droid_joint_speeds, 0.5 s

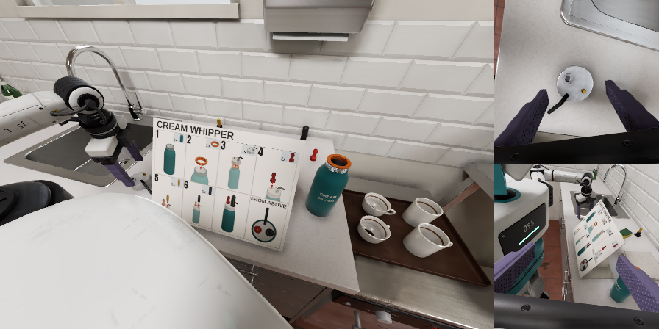R joints 82 54 -36 99 -34 91 -37, 333 -136 1315, -25 87 -42, 96 28 1, 128. L joints 93 129 -86 122 -99 90 132, 181 603 984, 7 19 -98, 64 74 20, 90. Torso joints 388. Base. Head 43 41. Camera 132 57 1365, 55 51 -66, 68 -73 0

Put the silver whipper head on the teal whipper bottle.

[0.00, 0.00, 0.01, 0.00, 0.00, 0.00, 0.00, 0.00, 0.01, -0.19, -0.28, -0.43, 0.20, -0.08, -0.23, 0.35, 0.000, 0.000, 0.000, 0.000, 0.00, 0.00]
